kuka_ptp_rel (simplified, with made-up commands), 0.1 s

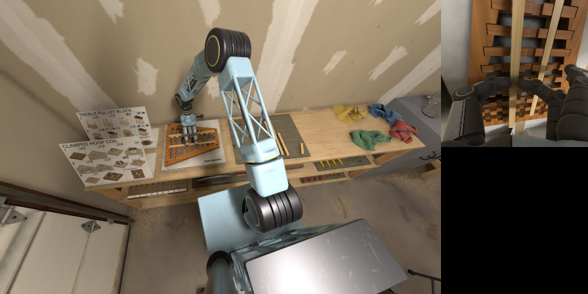R joints -1 53 20 94 -17 45 -143, 700 203 82, -16 3 -99, -98 14 17, 8, tips 0 -17 158, 30 105 171, 0 14 160, -30 105 171. Torso joints 652. Base. Head -16 57. Camera 7 184 930, 52 -15 -84, -27 -96 0

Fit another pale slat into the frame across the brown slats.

PTP_REL {A1 -0.09, A2 -0.05, A3 -0.10, A4 0.31, A5 -0.18, A6 -0.49, A7 0.21}
GRIP(0.0)
